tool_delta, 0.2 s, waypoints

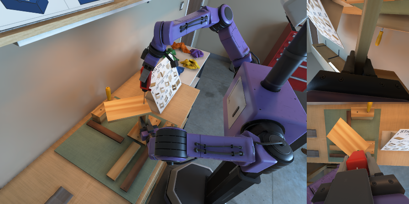R 0 421 595, -29 95 8, 29 0 96, 46. L 9 707 579, -35 -1 94, -94 0 -35, 20. Base. Camera 874, 6 70 71, 100 -9 0

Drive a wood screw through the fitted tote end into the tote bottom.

R499499514499499501490 L503502501500500500481 B500500500
